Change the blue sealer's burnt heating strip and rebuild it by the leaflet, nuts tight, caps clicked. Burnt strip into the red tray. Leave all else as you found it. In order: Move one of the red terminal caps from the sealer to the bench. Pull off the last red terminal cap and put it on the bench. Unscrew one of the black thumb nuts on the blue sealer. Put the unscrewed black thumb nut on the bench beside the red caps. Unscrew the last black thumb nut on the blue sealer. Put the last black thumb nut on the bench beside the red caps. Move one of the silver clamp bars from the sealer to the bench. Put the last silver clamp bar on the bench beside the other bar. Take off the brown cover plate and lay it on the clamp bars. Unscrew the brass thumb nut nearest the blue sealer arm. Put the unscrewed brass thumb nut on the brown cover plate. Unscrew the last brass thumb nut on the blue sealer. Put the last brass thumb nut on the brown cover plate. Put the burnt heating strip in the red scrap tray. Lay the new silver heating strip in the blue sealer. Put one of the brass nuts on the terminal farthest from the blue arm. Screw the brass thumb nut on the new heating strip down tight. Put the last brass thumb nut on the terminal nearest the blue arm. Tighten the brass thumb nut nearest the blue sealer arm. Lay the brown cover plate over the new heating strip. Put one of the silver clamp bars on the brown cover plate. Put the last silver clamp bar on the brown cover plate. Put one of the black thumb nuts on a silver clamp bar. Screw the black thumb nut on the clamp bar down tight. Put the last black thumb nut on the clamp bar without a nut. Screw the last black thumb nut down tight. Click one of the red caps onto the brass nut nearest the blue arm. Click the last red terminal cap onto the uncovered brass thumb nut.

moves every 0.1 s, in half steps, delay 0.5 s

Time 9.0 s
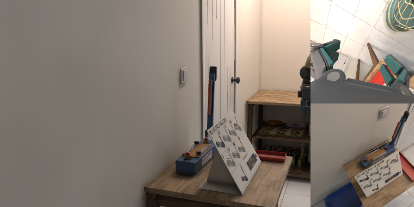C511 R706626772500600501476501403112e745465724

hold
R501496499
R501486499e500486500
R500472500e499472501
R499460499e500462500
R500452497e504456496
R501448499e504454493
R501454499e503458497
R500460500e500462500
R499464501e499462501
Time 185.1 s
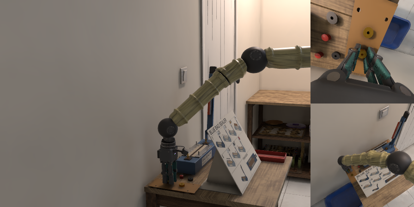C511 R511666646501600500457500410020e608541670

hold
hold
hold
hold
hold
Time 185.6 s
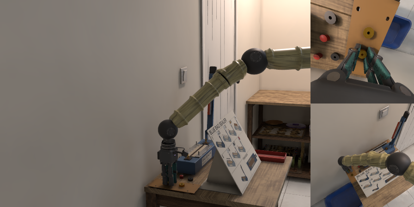C511 R511667646500600500457500410020e608541670

hold
hold
R500498500500500500514
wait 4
R501500499
hold
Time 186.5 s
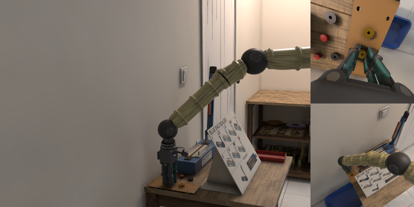C511 R511667647500600500457500410025e608541670

hold
R501496499
R503488500500502500500
R503480505500506503481
R510470519502516504500
R521462537503528505500
R530450559505536507500
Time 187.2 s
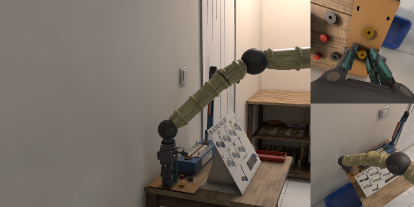C511 R511667647500600500457500410034e608541670

R540444576506540505500
R545442582506542505500
R546444589506542505500e525410538
R549448592509544505500e525420533
R550454595510544504500e524428518
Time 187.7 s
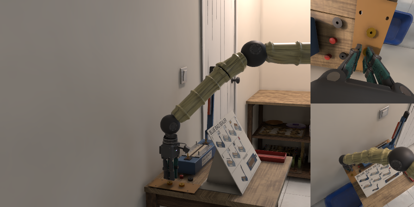C511 R513661651497600502446500416015e609531674

R551462596509546502500e522436509
R553468597510546501500e520446504
R554474599513546501500e516458503
R554480599513544501500e514466502
R554486602511544499500
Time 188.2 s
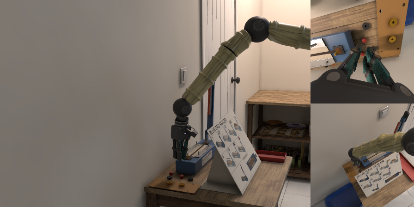C511 R525646674493599509418499443015e615505684

R554490602511544499500
R554494602513546498500
R553502600513548498500
R551514599511548496500e495520514
R548524596511544496500e493532523
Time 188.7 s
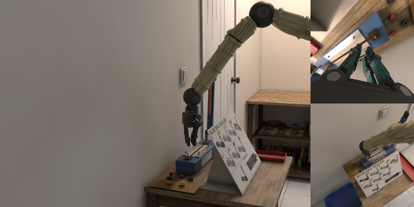C511 R540638702496598520401500483015e621490687

R537534579508530497500
R525536557505516497500
R516526536504508498500
R512516519
R506506508
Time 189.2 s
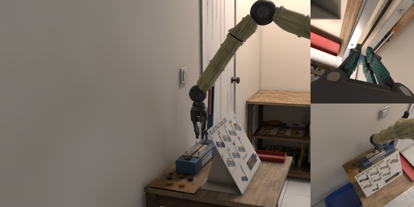C511 R555638730508595529404500528015e622490690

hold
hold
hold
hold
R501510499
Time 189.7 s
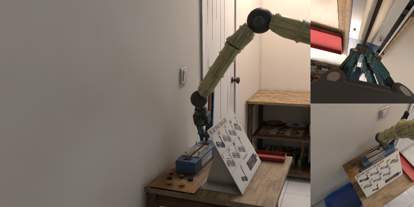C511 R561647745515594531410500543015e620498695

R501520499
R501524499
R500520497
R501512499
hold
